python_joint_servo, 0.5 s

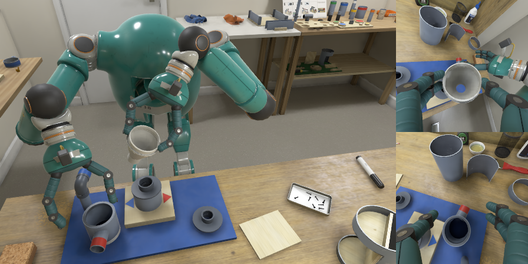R joints 83 39 -14 95 47 -98 105, 672 -141 155, 54 26 -80, 43 -90 0, 89, tips 0 -53 146, 12 52 147, -12 52 146. L joints 97 38 -24 108 -119 95 -23, 576 -10 258, 49 -51 -70, -20 -85 48, 65, tips 0 42 145, 12 -39 146, -12 -41 146. Torso joints 350. Base. Camera 1040 42 612, -79 11 -60, 13 99 1
right.servo_j([1.453, 0.684, -0.242, 1.665, 0.815, -1.702, 1.833])
right.gripper.move(0.089)
right.move_thumb(0.000, -0.053, 0.146)
right.move_index(0.012, 0.052, 0.147)
right.move_middle(-0.012, 0.052, 0.146)
left.servo_j([1.687, 0.658, -0.415, 1.886, -2.080, 1.659, -0.409])
left.gripper.move(0.065)
left.move_thumb(0.000, 0.042, 0.145)
left.move_index(0.012, -0.039, 0.146)
left.move_middle(-0.012, -0.041, 0.146)
torso.move(0.350)
base.move(0.000, 0.000, 0.000)

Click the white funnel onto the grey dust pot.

right.servo_j([1.457, 0.684, -0.241, 1.666, 0.816, -1.705, 1.835])
right.move_thumb(0.000, -0.054, 0.145)
right.move_index(0.012, 0.053, 0.147)
right.move_middle(-0.012, 0.053, 0.146)
left.servo_j([1.735, 0.677, -0.645, 2.015, -2.258, 1.682, -0.642])
left.gripper.move(0.050)
left.move_thumb(0.000, 0.025, 0.142)
left.move_index(0.012, -0.026, 0.145)
left.move_middle(-0.012, -0.027, 0.145)
torso.move(0.349)
